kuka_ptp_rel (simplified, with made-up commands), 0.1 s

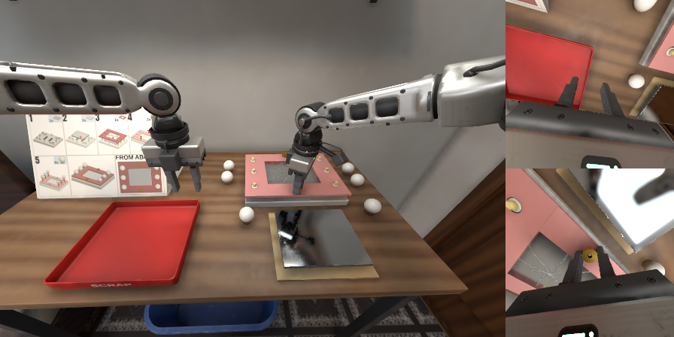R joints 114 13 -129 75 -56 67 160, 520 -90 838, 0 0 -100, -92 40 0, 26. L joints 122 46 -117 108 110 -81 63, 420 200 902, 0 0 -100, 13 -99 0, 42. Torso joints 286. Base. Head 6 36. Camera 127 9 1175, 81 8 -58, 10 -100 0

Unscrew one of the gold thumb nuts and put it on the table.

R: PTP_REL {A1 -0.83, A2 0.68, A3 1.63, A4 0.16, A5 -1.65, A6 0.92, A7 -10.65}
R: GRIP(15.8)
